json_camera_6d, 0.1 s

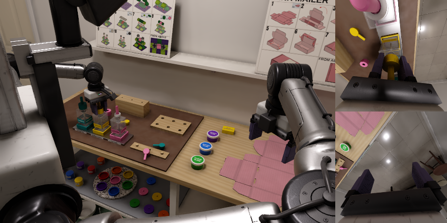R 257 82 659, -1 86 50, 50 44 -74, 94. L -302 -9 1178, -1 86 50, -74 33 -59, 35. Base. Camera 728, 1 -86 -51
{"right": {"position": [0.257, 0.082, 0.659], "rotation": [0.865, -0.246, 0.436, 0.501, 0.441, -0.745], "gripper": 0.094}, "left": {"position": [-0.302, -0.009, 1.178], "rotation": [0.677, 0.374, -0.634, -0.736, 0.335, -0.588], "gripper": 0.035}, "base": [0.000, 0.000, 0.000]}

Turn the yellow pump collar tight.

{"right": {"position": [0.257, 0.082, 0.659], "rotation": [0.865, -0.246, 0.436, 0.501, 0.441, -0.745], "gripper": 0.094}, "left": {"position": [-0.302, -0.010, 1.179], "rotation": [0.226, 0.493, -0.840, -0.974, 0.108, -0.199], "gripper": 0.030}, "base": [0.000, 0.000, 0.000]}
